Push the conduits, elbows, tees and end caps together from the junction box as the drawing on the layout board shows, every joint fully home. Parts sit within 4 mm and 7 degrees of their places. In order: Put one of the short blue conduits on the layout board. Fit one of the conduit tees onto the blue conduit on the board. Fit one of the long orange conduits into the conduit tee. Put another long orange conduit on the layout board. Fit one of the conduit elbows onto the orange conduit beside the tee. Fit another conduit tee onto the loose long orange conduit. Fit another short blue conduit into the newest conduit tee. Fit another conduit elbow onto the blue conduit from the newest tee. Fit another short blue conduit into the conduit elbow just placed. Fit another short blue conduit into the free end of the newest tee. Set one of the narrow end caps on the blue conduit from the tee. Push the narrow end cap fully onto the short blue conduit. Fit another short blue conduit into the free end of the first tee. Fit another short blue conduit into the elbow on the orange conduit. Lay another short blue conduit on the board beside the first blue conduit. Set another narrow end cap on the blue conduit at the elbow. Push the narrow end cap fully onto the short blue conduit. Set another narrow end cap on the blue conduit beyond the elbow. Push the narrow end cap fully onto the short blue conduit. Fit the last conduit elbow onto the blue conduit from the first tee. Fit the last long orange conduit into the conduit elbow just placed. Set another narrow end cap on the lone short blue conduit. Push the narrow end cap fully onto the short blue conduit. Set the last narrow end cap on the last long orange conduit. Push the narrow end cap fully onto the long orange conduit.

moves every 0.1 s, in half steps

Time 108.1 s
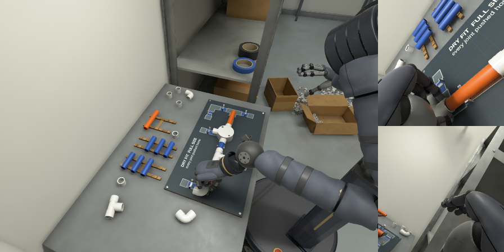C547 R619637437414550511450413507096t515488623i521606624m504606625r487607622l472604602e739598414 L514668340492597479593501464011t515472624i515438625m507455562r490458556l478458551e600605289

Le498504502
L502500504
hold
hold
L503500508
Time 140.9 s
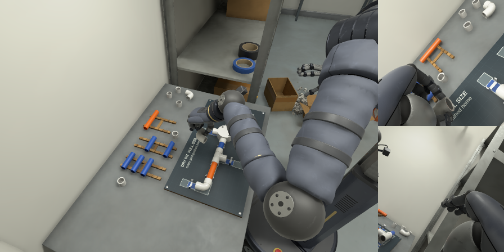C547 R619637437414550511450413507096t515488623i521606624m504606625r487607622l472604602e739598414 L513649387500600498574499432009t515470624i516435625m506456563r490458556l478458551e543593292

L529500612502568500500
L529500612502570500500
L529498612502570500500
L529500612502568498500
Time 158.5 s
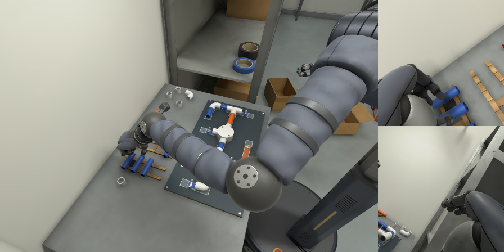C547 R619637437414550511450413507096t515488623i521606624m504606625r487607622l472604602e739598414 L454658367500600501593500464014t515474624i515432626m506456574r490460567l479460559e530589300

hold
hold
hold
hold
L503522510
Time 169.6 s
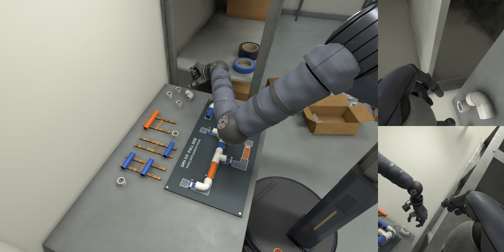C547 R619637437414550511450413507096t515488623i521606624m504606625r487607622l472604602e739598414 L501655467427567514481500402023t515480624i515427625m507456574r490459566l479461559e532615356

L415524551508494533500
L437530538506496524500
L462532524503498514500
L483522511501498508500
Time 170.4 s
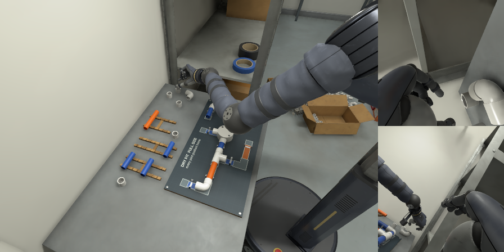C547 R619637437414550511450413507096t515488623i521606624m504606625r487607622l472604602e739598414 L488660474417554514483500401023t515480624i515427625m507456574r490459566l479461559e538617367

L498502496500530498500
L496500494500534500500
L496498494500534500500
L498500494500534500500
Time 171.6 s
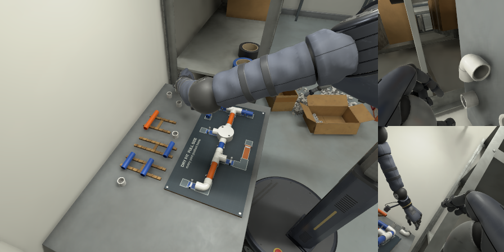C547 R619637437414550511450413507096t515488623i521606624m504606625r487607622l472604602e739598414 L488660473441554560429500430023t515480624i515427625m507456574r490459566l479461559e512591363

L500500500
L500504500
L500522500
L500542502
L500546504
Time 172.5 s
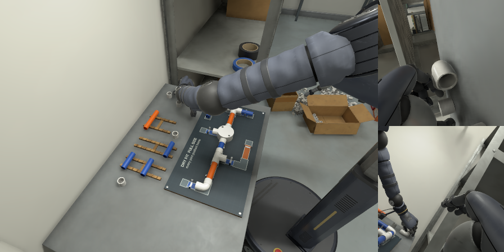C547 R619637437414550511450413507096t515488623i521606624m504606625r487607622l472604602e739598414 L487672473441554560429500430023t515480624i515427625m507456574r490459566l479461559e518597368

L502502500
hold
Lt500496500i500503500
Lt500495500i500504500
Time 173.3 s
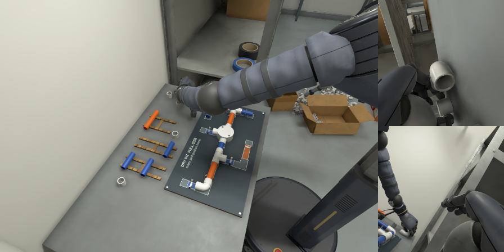C547 R619637437414550511450413507096t515488623i521606624m504606625r487607622l472604602e739598414 L487672473441554560429500430013t515472624i515433625m507456574r490459566l479461559e518597368

Lt500496500i500504500
Lt499500500i500501500
Lt500494498i501506498r500500499
Lt501488496i502512496m500500497r500500497l501499498
Lt502483495i502516495
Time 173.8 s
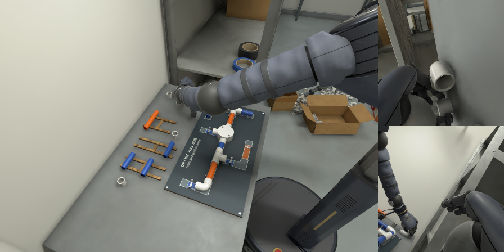C547 R619637437414550511450413507096t515488623i521606624m504606625r487607622l472604602e739598414 L487672473441554560429500430010t515471624i516435625m507456573r490459565l479461559e518597368

Li502515496m500500497r500500497l501500497
Lm500500497r500500497l500500498
Lm500500497r500500497l500500498
Lm500500497r500500497l500500498
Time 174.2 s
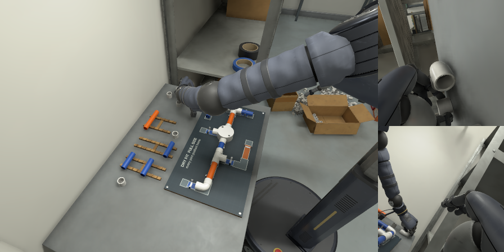C547 R619637437414550511450413507096t515488623i521606624m504606625r487607622l472604602e739598414 L487672473441554560429500430009t515470624i515435625m507456569r490459561l479460555e518597368

L500498500
L500484500m500500497r500499497l500499498
L500466498498500500500
L506440496496498498500m500500497r500499498l500499498
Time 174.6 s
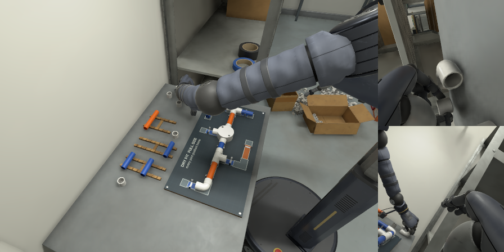C547 R619637437414550511450413507096t515488623i521606624m504606625r487607622l472604602e739598414 L488668473441555560429500430009t515470624i515435625m507456565r490459558l478460553e516595366

L517420491495498492500
L545414479485494481500m500499498r500499498l500499499
L575422463474490472500
L595448450464488464500
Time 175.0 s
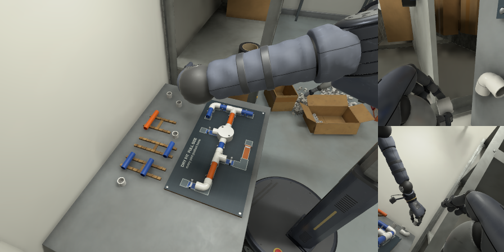C547 R619637436414550511450413507096t515488623i521606624m504606625r487607622l472604602e739598414 L497652469446567551432501427010t515470624i515435625m507455563r490458556l478459551e506577360

L604476442461486457500
L604492440461484453500
L606496443463484454500
L604498442463484454500e502430536
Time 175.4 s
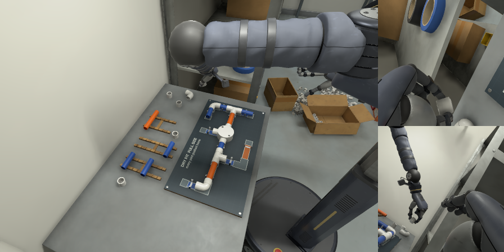C547 R619638437414550511450413507096t515488623i521606624m504606625r487607622l472604602e739598414 L520649456468591525440501420010t515470624i515435625m507455563r490458556l478458551e502555365

Re502500500 L604498442465484452500e504452528
L606498445467484450500e500484506
L608500445469484450500e497530482
L606502443471486448500e495558460
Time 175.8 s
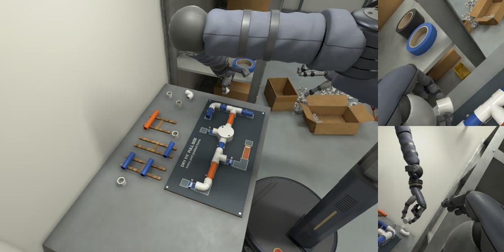C547 R619638437414550511450413507096t515488623i521606624m504606625r487607622l472604602e739598414 L544649443501600499451500413010t515470624i515435625m507455563r490458556l478458551e502553366

L602504440473486448500e498562462
L600516442475486448500e504564470
L596536446477486450500e510576477
L577564457482488461500
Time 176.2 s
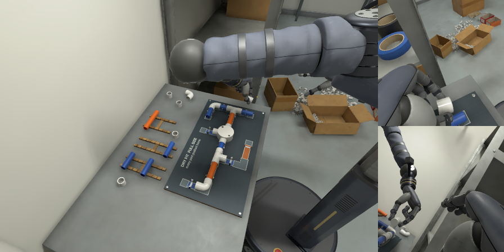C547 R619637436414550511450413507096t515488623i521606624m504606625r487607622l472604602e739598414 L566653429538591483460500408010t515470624i515435625m507455563r490458556l478458551e503567359

L554582469488492471500
L529572484493496484500
L508548495
L500522502
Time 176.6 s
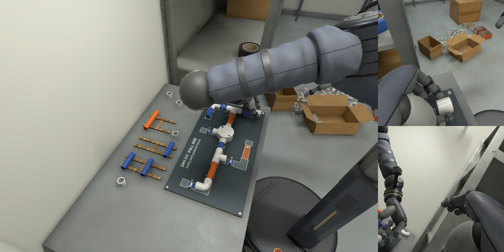C547 R619637437414550511450414507096t515488623i521606624m504606625r487607622l472604602e739598414 L574667425551583479463500407010t515470624i515435625m507455563r490458556l478458551e507582356

hold
L500500500
hold
hold
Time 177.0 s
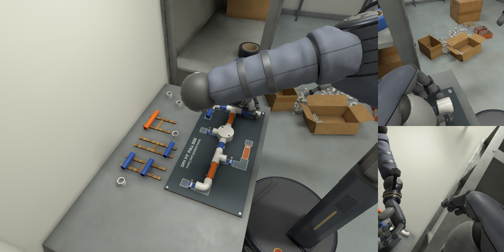C547 R619637437414550511450413507096t515488623i521606624m504606625r487607622l472604602e739598414 L574667425551584480463500407010t515470624i515435625m507455563r490458556l478458551e508583356

hold
L496506500502496504500
L494510500504492506500
L492508501
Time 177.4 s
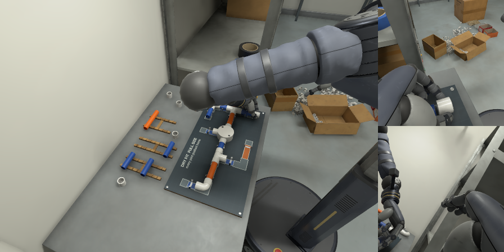C547 R619637437414550511450413507096t515488623i521606624m504606625r487607622l472604602e739598414 L573669425549585483466500406010t515470624i515435625m507455563r490458556l478458551e507582356

L492502501
L490500503
L488500505
L490500503
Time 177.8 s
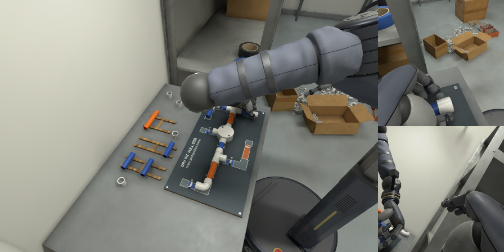C547 R619637437414550511450413507096t515488623i521606624m504606625r487607622l472604602e739598414 L572669426549585483466500406010t516470624i516435625m507455563r490458556l478458551e507583356

hold
hold
hold
Lt501493498i501508498
L496500502t499500500i500501500
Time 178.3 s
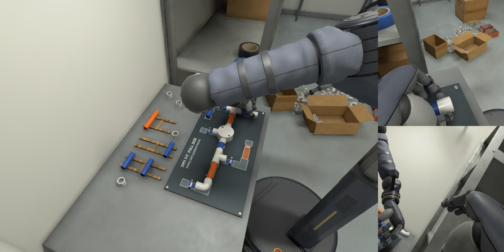C547 R619637437414550511450413507096t515488623i521606624m504606625r487607622l472604602e739598414 L571669426549585483466500406010t516470624i516435625m507455563r490458556l478458551e508583355

Lt500502500i500499500
Lt500502500i500497500
Lt500503500i500497500
Lt500502500
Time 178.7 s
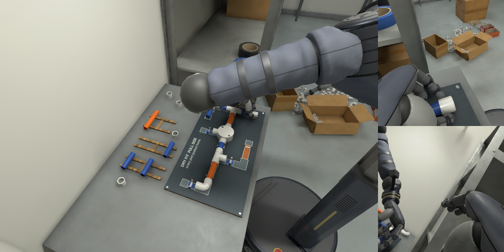C547 R619637437414550511450413507096t515488623i521606624m504606625r487607622l472604602e739598414 L571669426549585483466500406015t516474624i516431626m507455563r490458556l478458551e507583355

hold
Lt500501500m500500501r500500501l500500501
L502500500500500502500t500502500m500501505r500500503
L502500500502500504500t499502500m500502507r500501503l501502505
L506500498501500508500m499501507r500502507l500501503
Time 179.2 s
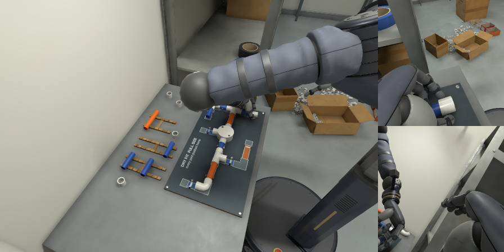C547 R619637437414550511450413507096t515488623i521606624m504606625r487607622l472604602e739598414 L571669426548586483467500406017t516476624i516431626m507457567r490458559l478459553e507582356

L512500497503500512500m499500506
L520494495505502512500m500499503r500500504l500500502e493464540
L535490492506506506500m500500502r500500502e505516488
L522494493505504510500i499500500m500500502r500500502e520568431
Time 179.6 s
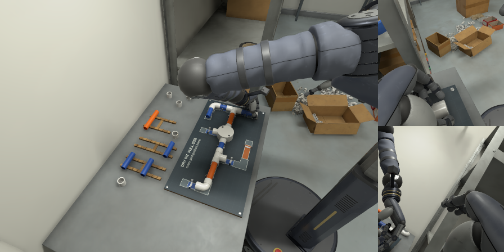C547 R619638437414550511450413507096t515488623i521606624m504606625r487607622l472604602e739598414 L576668426542590485464501407017t515476624i516431626m506457573r490459565l478460557e506579360

L503502492506498524500l500500502e527576418
L499500492512496533500e528558436
L510498493514500535500l501501502e531554450
L517498487515502541500
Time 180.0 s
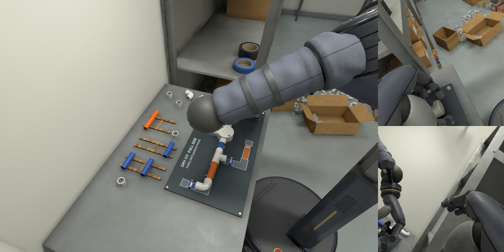C547 R619637436414550511450414507096t515488623i521606624m504606625r487607622l472604602e739598414 L576668424523597492465500406017t515476624i515430626m506457574r490460566l478460559e512593345

L517498479519502547500
L510496473521502549500
L504496472519502547500
L497496482516500537500
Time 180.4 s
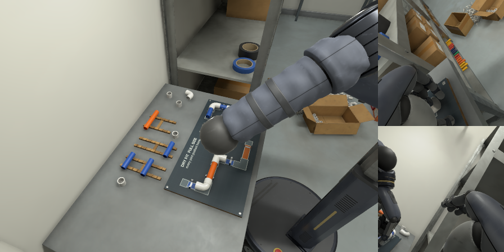C547 R619637436414550511450413507096t515488623i521606624m504606625r487607622l472604602e739598414 L578668419488599505464500407017t515476624i515430626m506457574r490460566l479461559e520602337

L495498492510500527500
L488500501505502514500
L486502507502502506500
L482502507
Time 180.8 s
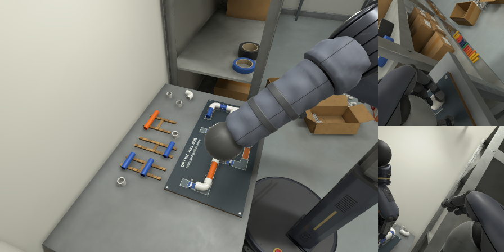C547 R619637437414550511450413507096t515488623i521606624m504606625r487607622l472604602e739598414 L575667419476597510463500407017t515476624i515431626m506457574r490460566l479461559e522604335

L480502507i500499500
L475502508
L473502510
L475502510
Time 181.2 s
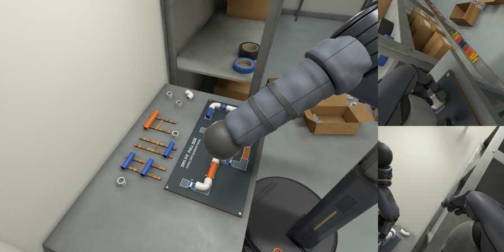C547 R619637436414550511450413507096t515488623i521606624m504606625r487607622l472604602e739598414 L573667419477597510462500407017t515476624i517432625m506457574r490460566l479461559e520602336

Li497497500
L482502507i496497500
hold
hold
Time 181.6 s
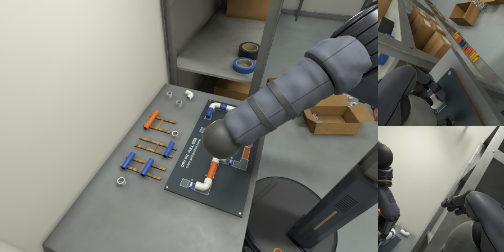C547 R619637436414550511450413507096t515488623i521606624m504606625r487607622l472604602e739598414 L572667420477597510462500407017t515476624i516431625m506457574r490460566l479461559e520602336

Li496498500
hold
L482502507
L475502508i496497500
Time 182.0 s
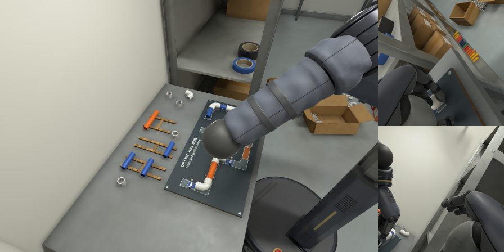C547 R619637436414550511450413507096t515488623i521606624m504606625r487607622l472604602e739598414 L572668420477597510462500407017t515476624i515431625m506457574r490460566l479461559e520602336

L473502510
L473502510
L475502510
hold
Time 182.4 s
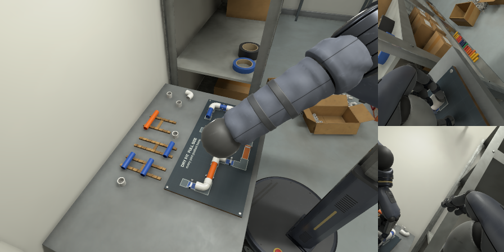C547 R619637436414550511451413507096t515488623i521606624m504606625r487607622l472604602e739598414 L571668420478597510462500408017t515476624i515431625m506457574r490460566l479461559e519601336

hold
hold
L486500505
L496500500
L504500498
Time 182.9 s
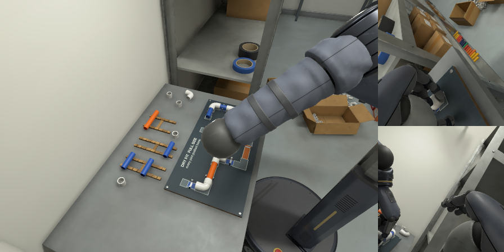C547 R619637436414550511450413507096t515488623i521606624m504606625r487607622l472604602e739598414 L571668420477597510462500407018t515476624i514430625m506457574r490460566l479461559e520601335

L510498497e504506504
L510486497i497498500
L502472496500498500500t500498500i500504500
L480452493500492498500t500496499i501506499m500500499
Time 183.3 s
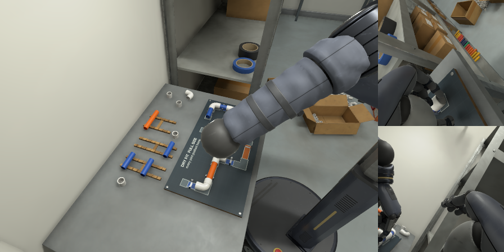C547 R619637437414550511450413507096t515488623i521606624m504606625r487607622l472604602e739598414 L572665420476597510464500407018t515476624i514428626m506457574r490460566l479461559e519601336

L459440485498486498500t500498500i501504499m500499500
L432450474498476496500t500496500i501506499m500500499
L410470466498468494500t500500501i500500501m500500501
L400488464498466494500t500497499i500504499m499500500
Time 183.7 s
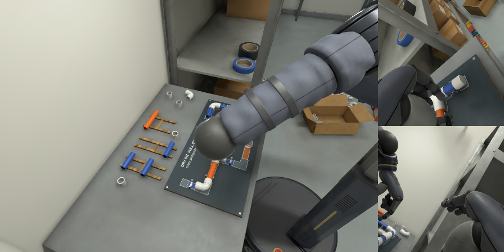C547 R619638437414550511450413507096t515488623i521606624m504606625r487607622l472604602e739598414 L559655414478597505480500402012t515472624i515434625m506457574r490460566l479461559e515591326

L398496463500466496500t500502500i500499500m500500501
L398500461500464496500
L398500461500464494500
L398500463500464494500
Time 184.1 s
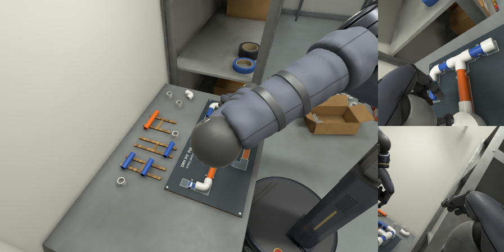C547 R619637437414550511450413507096t515488623i521606624m504606625r487607622l472604602e739598414 L537654406481598499506501400013t515474624i515433625m506457574r490460566l479461559e513577314

L398500463500464494500
L396500463500464494500
L396498461500464494500
L398498461502464496500
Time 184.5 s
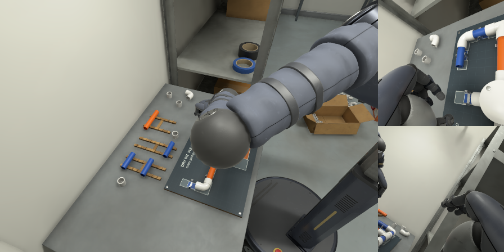C547 R619637437414550511450413507096t515488623i521606624m504606625r487607622l472604602e739598414 L515654398487599496532500405014t515474624i515433625m506457574r490460566l479461559e514567308

L398500461502466496500
L398500461502466496500
L398500461502464496500
L398500461504464496500
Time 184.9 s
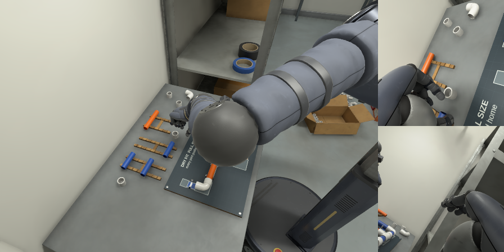C547 R619637437414550511450413507096t515488623i521606624m504606625r487607622l472604602e739598414 L493654389492600495556500417014t515474624i515433625m506457574r490460566l479461559e514561305

L398500461504464496500
L398498461504464496500
L398498461504466496500
L398500461504466496500
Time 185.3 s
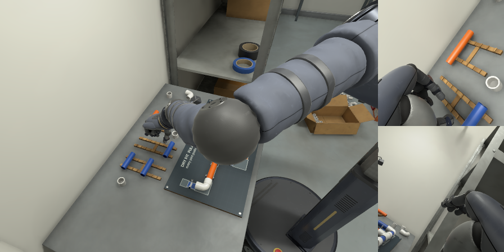C547 R619637437414550511450413507096t515488623i521606624m504606625r487607622l472604602e739598414 L472654381496600496575500434014t515474624i515433625m506457574r490460566l479461559e514559304

L398502463504464496500
L400506462504464498500e489516521
L406512464504466498500e488522525
L428514473504474500500
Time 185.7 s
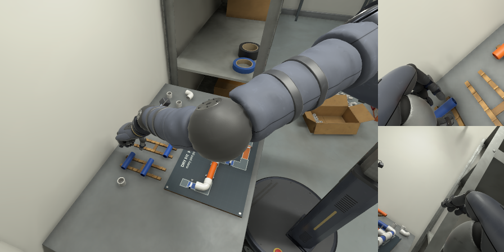C547 R619637437414550511450413507096t515488623i521606624m504606625r487607622l472604602e739598414 L450655373500600499590500456014t515474624i515433625m506457575r490460566l479461559e513563308

L455520481502484500500
L479514491
hold
hold
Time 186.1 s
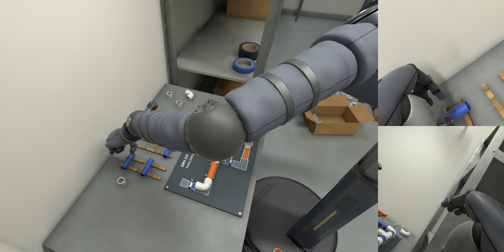C547 R619637437414550511450413507096t515488623i521606624m504606625r487607622l472604602e739598414 L444658370500600501593500463014t515474624i515433625m506457575r490460566l479461559e512566310

hold
hold
L503522510
L507544518
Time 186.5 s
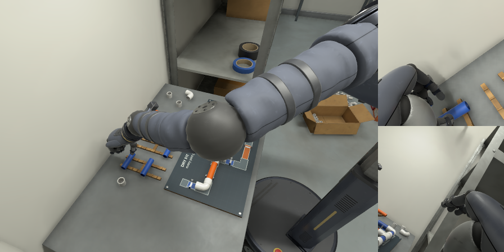C547 R619637436414550511450413507096t515488623i521606624m504606625r487607622l472604602e739598414 L444660371499600500593501463014t515474624i515433625m506457575r490460566l479461559e512567311

L507548516
L502538506500498500500
L500528500
L502518500
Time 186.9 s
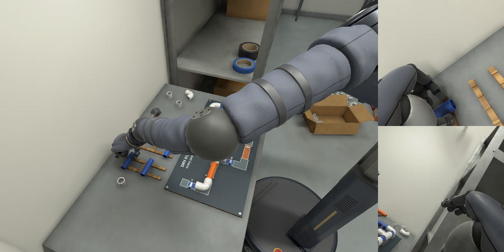C547 R619637437414550511450413507096t515488623i521606624m504606625r487607622l472604602e739598414 L445668373500600500593500463014t515474624i515433625m506457575r490460566l479461559e512573315

hold
hold
L500500500
Lt500496500i500504500
hold
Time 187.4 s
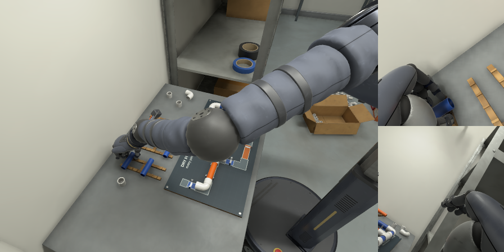C547 R619637437414550511450413507096t515488623i521606624m504606625r487607622l472604602e739598414 L445669373500600500593500463013t515473624i515434625m506457574r490460566l479461559e512574315

Lt500496500i500504500
Lt500497500i500504500
Lt500497500i500499500
Lt500501500i500501500
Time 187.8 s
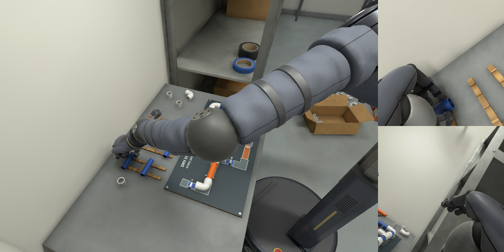C547 R619637437414550511450413507096t515488623i521606624m504606625r487607622l472604602e739598414 L445669373500600500593500463008t515469624i515437626m506457575r490460566l479461559e512574315

Lt500494498i501508498m500500498r500500499l500500499
Lt501488496i502514495m500500497r500500497l500500497
Lt501484495i502516494m500500497l501500497
Lm500500497r500500497
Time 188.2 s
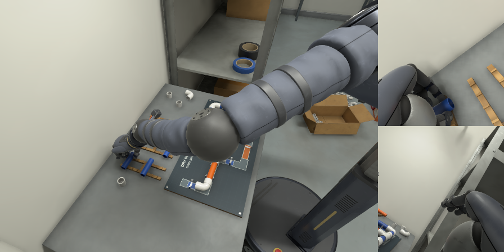C547 R619637437414550511450413507096t515488623i521606624m504606625r487607622l472604602e739598414 L445669373500600500593500463006t515469624i516439625m507457572r490460564l479461557e512574315

Lm500500497r500500497l501499498
Lt502484495m500500497l500500498
Lm500500497r500500497l500500498
Lm500500497l500500498
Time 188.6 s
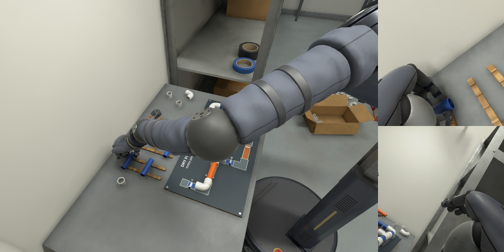C547 R619637437414550511450413507096t515488623i521606624m504606625r487607622l472604602e739598414 L445669373500600500593500463006t515468624i516439625m507456568r491460560l479461554e512574315

Lm500500497r499500497l500499498
L500492500
L500478500m500500497r500499498l500499498
L508458499500504500500
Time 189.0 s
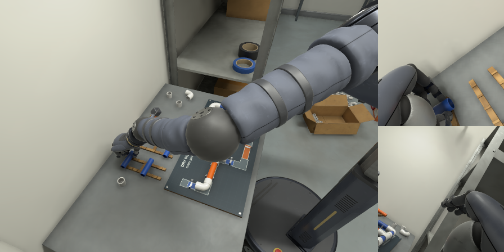C547 R619637437414550511450413507096t515488623i521606624m504606625r487607622l472604602e739598414 L446666373500600500593500463006t515468624i516439625m507456564r490459557l479459552e512573314

L524436496498512500500
L555434493498524500500m500499499r499499499l500499499
L589452490500538500500
L613474487500548500500
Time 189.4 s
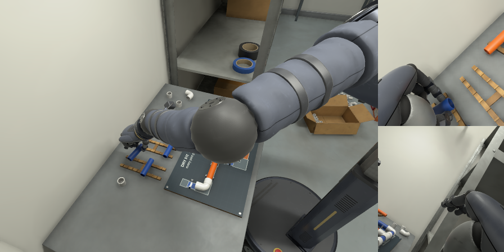C547 R619637437414550511450413507096t515488623i521606624m504606625r487607622l472604602e739598414 L459655371499600500583501444006t515468624i516439625m507455563r490458556l478458551e514560305

L621490488500550498500r500498499
L621500488500552498500
L621502486500552498500
L623502486500552498500
